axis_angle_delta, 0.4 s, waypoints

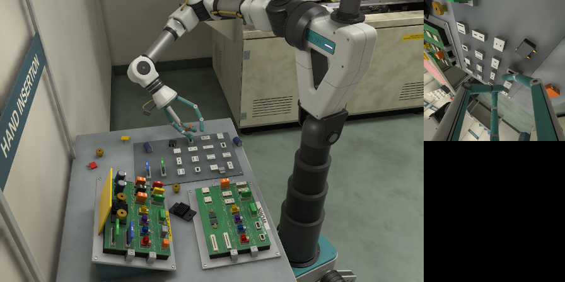R 315 -279 58, -43 51 -74, -54 -81 -25, 35, tips 0 19 187, 22 14 200, -22 14 200. Base. Camera 758 748 892, -35 -71 -61, -89 45 -1

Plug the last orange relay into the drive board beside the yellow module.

position: -0.3 -4.4 -0.2; rotation: 0.46 -0.28 0.84 30.1; gripper: 3.5; thumb: 0.0 0.0 0.0; index: 0.0 0.0 0.0; middle: 0.0 0.0 0.0
base: 0.0 0.0 0.0
